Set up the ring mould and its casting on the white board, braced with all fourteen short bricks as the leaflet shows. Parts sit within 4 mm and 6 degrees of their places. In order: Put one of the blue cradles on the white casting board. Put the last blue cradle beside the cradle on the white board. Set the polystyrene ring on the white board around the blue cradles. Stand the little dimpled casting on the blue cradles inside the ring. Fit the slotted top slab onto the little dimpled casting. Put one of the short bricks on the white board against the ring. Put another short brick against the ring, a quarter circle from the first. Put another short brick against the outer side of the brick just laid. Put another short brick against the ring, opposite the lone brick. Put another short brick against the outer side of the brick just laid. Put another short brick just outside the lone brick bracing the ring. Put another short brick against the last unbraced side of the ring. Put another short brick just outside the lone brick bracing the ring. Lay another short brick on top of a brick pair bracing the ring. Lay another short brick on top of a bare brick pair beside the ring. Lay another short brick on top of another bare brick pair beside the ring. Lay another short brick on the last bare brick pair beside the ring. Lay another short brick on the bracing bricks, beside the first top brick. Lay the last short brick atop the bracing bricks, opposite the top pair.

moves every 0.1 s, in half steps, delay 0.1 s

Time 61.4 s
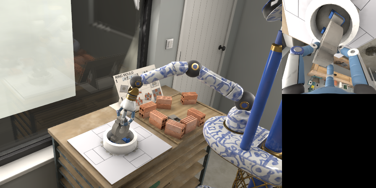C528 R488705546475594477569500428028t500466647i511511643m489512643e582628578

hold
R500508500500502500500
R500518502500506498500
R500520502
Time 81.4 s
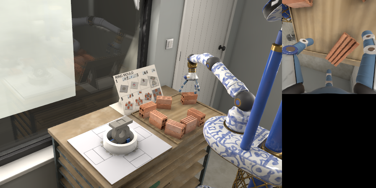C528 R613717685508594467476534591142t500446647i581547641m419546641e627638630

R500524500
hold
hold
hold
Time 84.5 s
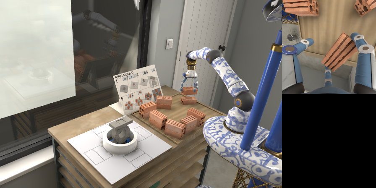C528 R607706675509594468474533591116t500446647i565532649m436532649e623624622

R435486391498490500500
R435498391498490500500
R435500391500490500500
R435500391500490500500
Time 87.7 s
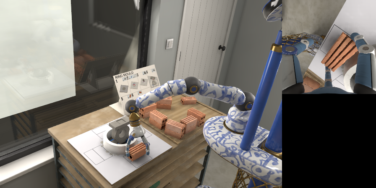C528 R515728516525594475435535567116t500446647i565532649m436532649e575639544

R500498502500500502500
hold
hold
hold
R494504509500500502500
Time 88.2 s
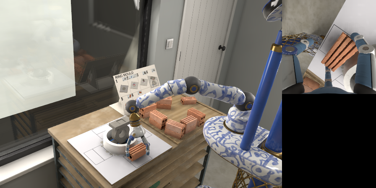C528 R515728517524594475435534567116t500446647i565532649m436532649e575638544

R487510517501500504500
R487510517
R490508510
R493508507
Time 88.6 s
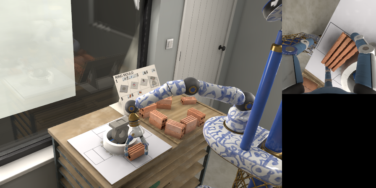C528 R513730519523594475434533567116t500446647i565532649m436532649e574640545

R497506505
R498502502
hold
hold
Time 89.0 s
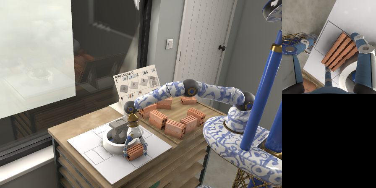C528 R512731520523594475434533567116t500446647i565532649m436532649e573643546

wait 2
Ri508505498m493504498
Ri513508495m488507496
Ri516509493m485509494
R500502502i514509492m487509493
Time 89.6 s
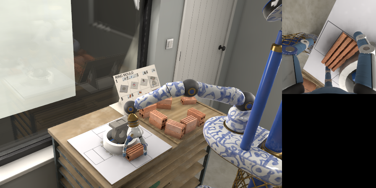C528 R512731520522594476434533567128t500446647i573538646m428537647e573643546

Ri508507495m490508494
Ri502505498m496506497
Ri499503500m499503499
Rm502501500
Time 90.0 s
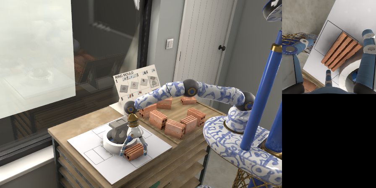C528 R512732520522594476434533567142t500446647i582546641m417546641e573643546

hold
Ri499500500
Rm500501500
hold
R500496500
R502480500
R503460504
R512434518
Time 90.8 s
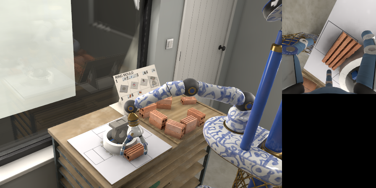C528 R513729520522594476434533567142t500446647i581546641m419547641e574642546

R522420538500502500500
R542426565502504500500
R557446589502508500500
R566470603502510502500
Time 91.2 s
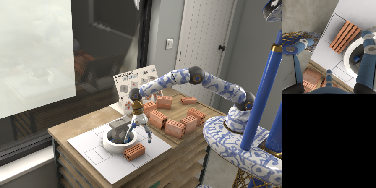C528 R519715530521595476435532569142t500446647i581546641m419547641e579626550

R569488611502510502500
R571496610504510499500
R571500610504510499500
R569502611504510499500
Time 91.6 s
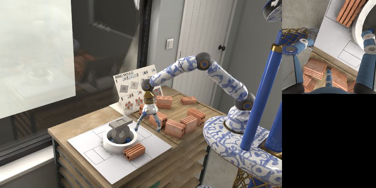C528 R532712553517595476440530574142t500446647i581546641m419547641e589610560

R569502611504510499500
R569500611504510499500
R569500611504510499500
R569502609502510500500
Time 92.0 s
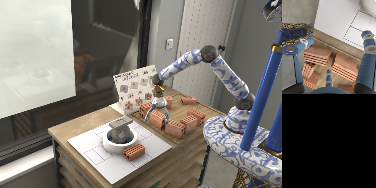C528 R547713576515596477446528579142t500446647i581546641m419547641e597603570

R569502609502510502500e528486537
R569502609504510501500
R569500609504512499500
R569502609504512499500
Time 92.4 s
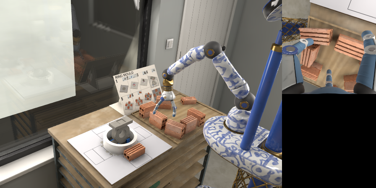C528 R561713599512597477452525584142t500446647i581546641m419547641e603599578

R569502609504510501500
R568502607504510501500
R567502609504510499500
R567502609504510499500
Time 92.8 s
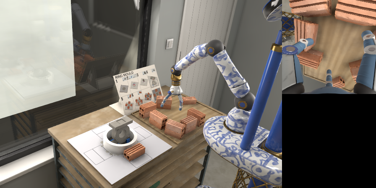C528 R575714622509597479459523588142t500446647i581546641m419547641e609600588

R567502609504510501500
R569502609504512501500
R568502607504512501500
R566502607504510499500
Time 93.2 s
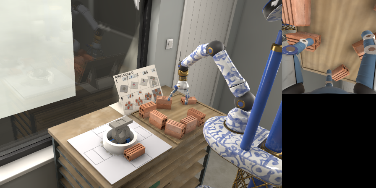C528 R589714646507598480466521591142t500446647i581546641m419547641e614603599

R567502609504510499500
R567506609504510501500
R566510607506510501500
R563522600504508501500
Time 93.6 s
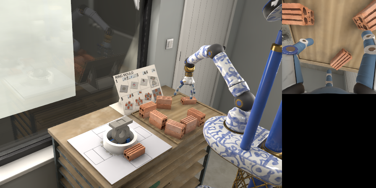C528 R601715666506598481472520594142t500446647i581546641m419547641e619611612

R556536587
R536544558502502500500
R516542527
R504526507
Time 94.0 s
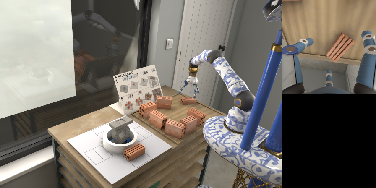C528 R612722684505598482475519595142t500446647i581547641m419547641e625624624

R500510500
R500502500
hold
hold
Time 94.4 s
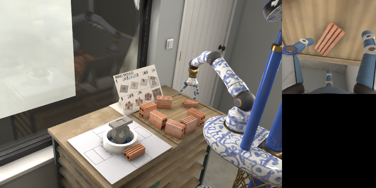C528 R613725685505598483475518595142t500446647i581547641m419547641e625627625

hold
R502496479
R504492458500502500500
R505488436502510502500
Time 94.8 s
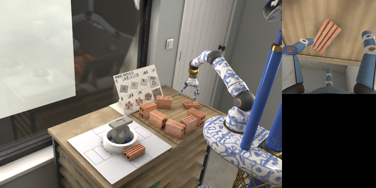C528 R613725682505598483475518595142t500446647i581547641m419547641e625625624

R505492425502516502500
R505506436500514500500
R502516459498510500500
R500516482
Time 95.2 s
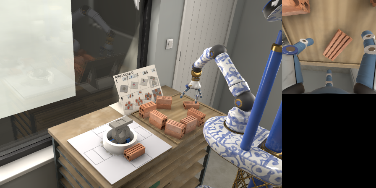C528 R614725669502599484484516597142t500446647i581547641m419547641e624613616

R501506494
hold
hold
hold
R501522496500500498500
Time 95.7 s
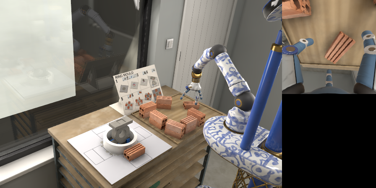C528 R614726667502599483485517598142t500446647i581547641m419547641e624613616

R502544489500498498500
R502548491
R501536496
R500520500
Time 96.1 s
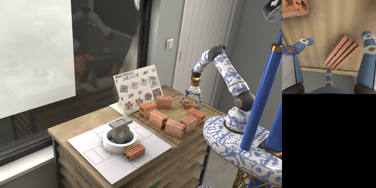C528 R615734666503598483485517597142t500446647i581547641m419547641e623617618

hold
hold
hold
R500500498i488494505m511493505
Ri486492507m511493506
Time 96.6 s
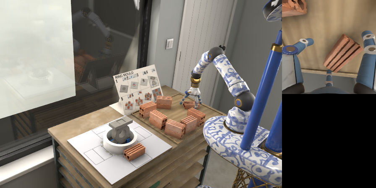C528 R615736666503599483485517597142t500446647i581546641m419547641e623618619

R500500500i482489508m518489508
Ri481489506m519489506
Ri481489505m519489506
Ri480490504m520490505
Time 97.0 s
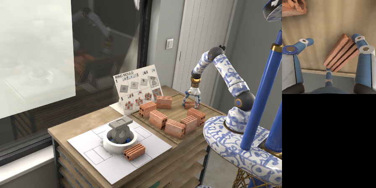C528 R615736666503599483485517597119t500446647i564535649m434536648e623618619

Ri479492503m522493504
Ri480495503m522495504
Rm522496503
Ri480497503m521497503
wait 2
R500484500
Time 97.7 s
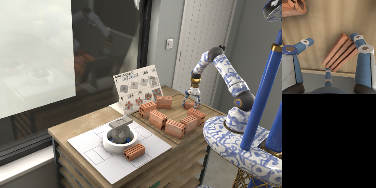C528 R615736666503599483485517597116t500446647i564532649m435533649e623618619

R500470500
R500460500
R500458500
R500472500
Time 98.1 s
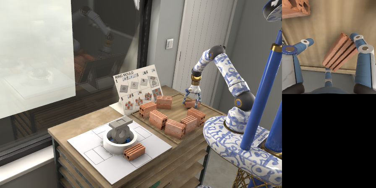C528 R614730666503599483485517597116t500446647i564532649m435533649e623615617

hold
hold
hold
hold
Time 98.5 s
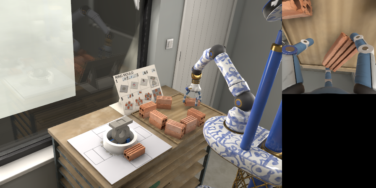C528 R614728666503598483485518597116t500446647i564532649m435533649e624613616

R495464497e494482483
R490432490500498500500
R474408471500486500500
R458408451500470500500
